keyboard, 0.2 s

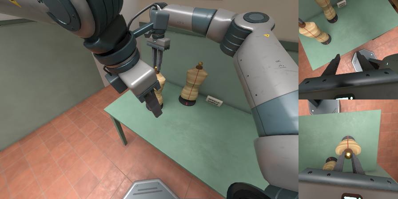R 46 312 591, 0 100 0, -67 0 74, 27. L 3 238 213, 29 93 20, 57 0 -82, 68. Base. Camera 666, 0 71 70, 100 0 0

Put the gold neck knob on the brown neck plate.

R> e23 x26
